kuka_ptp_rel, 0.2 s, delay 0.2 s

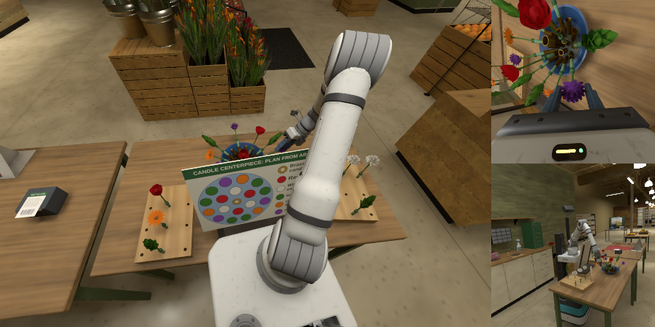R joints 33 42 107 36 56 104, 504 -159 171, 3 56 -83, 28 -80 -53, 44. Torso joints 608. Base. Head -14 54. Camera -5 132 830, 57 -14 -81, -24 -97 0

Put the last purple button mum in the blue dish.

PTP_REL {A1 -1.21, A2 1.35, A3 0.07, A4 1.33, A5 -1.50, A6 -0.48}
GRIP(41.6)
